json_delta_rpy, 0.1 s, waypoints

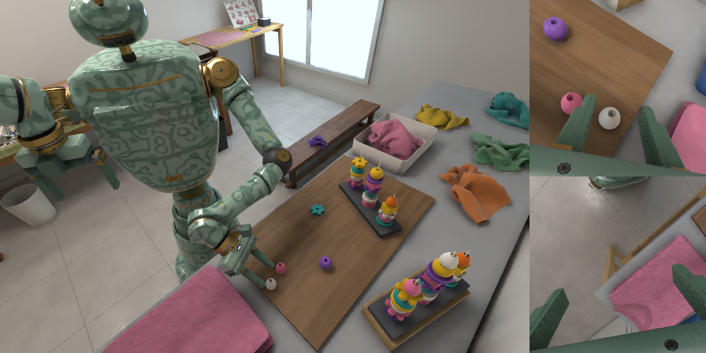R 398 -106 370, 0 0 -100, 0 100 0, 110. L 549 239 85, 44 60 -67, 81 -59 1, 45. Base. Camera 867 227 733, -72 10 -68, 22 97 -9

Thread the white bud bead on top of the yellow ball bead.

{"right": {"position": {"x": -0.7, "y": -0.5, "z": 0.4}, "rotation": {"roll": 0.1, "pitch": -0.1, "yaw": 0.0}}, "left": {"position": {"x": 0.4, "y": 1.7, "z": -3.3}}, "base": {"forward": -0.1, "left": 0.3, "turn_left": 0.0}}
